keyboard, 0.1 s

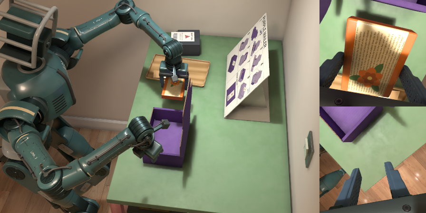R -74 1182 908, 6 96 27, 77 13 -63, 39. L 23 1266 1339, 2 100 9, -98 0 19, 90. Base. Camera 1391, -2 72 69, 100 3 0

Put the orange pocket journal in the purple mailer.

L> a7 s21 x4
